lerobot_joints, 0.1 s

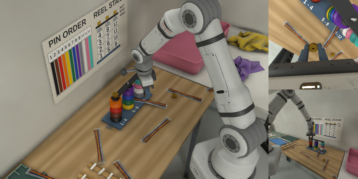R joints 71 31 112 -9 40 -56, 191 -459 943, -12 2 -99, -14 -99 -1, 25. Torso joints 549. Base. Camera 627 495 1896, -27 -70 -66, -93 36 1
{"j1.pos": 71.3, "j2.pos": 31.4, "j3.pos": 112.3, "j4.pos": -9.4, "j5.pos": 40.1, "j6.pos": -55.6, "grip.pos": 23, "t1.pos": 548.6, "forward.pos": 0.0, "left.pos": 0.0, "turn_left.pos": 0.0}

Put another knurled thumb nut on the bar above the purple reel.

{"j1.pos": 70.4, "j2.pos": 32.6, "j3.pos": 104.7, "j4.pos": -9.1, "j5.pos": 45.6, "j6.pos": -65.1, "grip.pos": 17, "t1.pos": 548.6, "forward.pos": 0.0, "left.pos": 0.0, "turn_left.pos": 0.0}
